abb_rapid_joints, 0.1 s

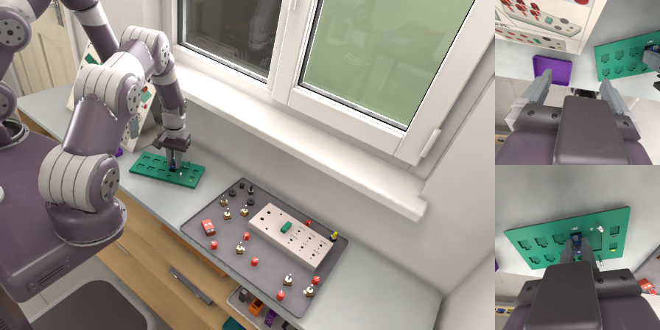R joints -26 49 20 82 0 30 2, 458 8 781, 0 0 -100, 41 -91 0, 17. L joints -1 29 13 117 0 21 1, 400 185 860, 0 0 -100, 0 -100 0, 94. Torso joints 668. Base. Camera -137 -637 1507, 67 40 -63, 60 -79 13
T_ROB_R: MoveAbsJ [-26.4,48.8,19.7,81.8,-0.2,29.9,2.1], vmax, fine, tool0;
T_ROB_R: g_MoveTo 17.1;
T_ROB_L: MoveAbsJ [-0.8,29.2,13.3,116.6,0.0,21.0,0.8], vmax, fine, tool0;
T_ROB_L: g_MoveTo 94.0;
Set_torso [668.3];
Set_base [0.0,0.0,0.0];

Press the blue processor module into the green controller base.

T_ROB_R: MoveAbsJ [-26.3,49.4,19.8,81.4,-0.1,29.7,2.0], vmax, fine, tool0;
T_ROB_R: g_MoveTo 0.2;
T_ROB_L: MoveAbsJ [-0.8,29.3,13.2,116.4,0.0,21.2,0.8], vmax, fine, tool0;
Set_base [0.2,0.2,0.0];
